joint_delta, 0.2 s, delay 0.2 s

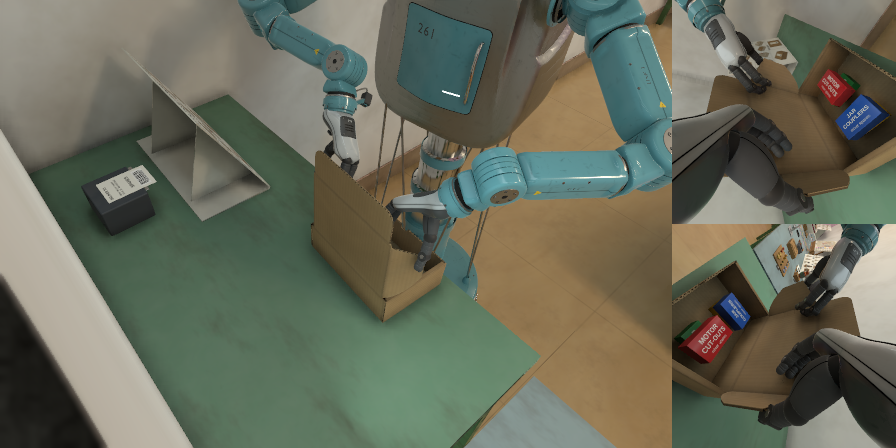R joints 71 26 -88 111 30 -65 21, 471 -13 194, 42 -21 -89, 45 89 0, 48, tips 14 10 125, 21 70 124, 4 76 124. L joints 52 50 -56 100 80 -52 -62, 517 193 193, 46 1 -89, -2 100 1, 57, tips 13 1 124, 21 -70 125, 4 -71 125. Torso joints 410. Base. Camera 1000 457 849, -51 -43 -74, -66 75 2

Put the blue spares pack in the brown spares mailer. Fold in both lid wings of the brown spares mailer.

R492420501466452389607469t503520498i500486498m500487500 L482490488581314506750472t503479500i500513497m500506499 B500500500
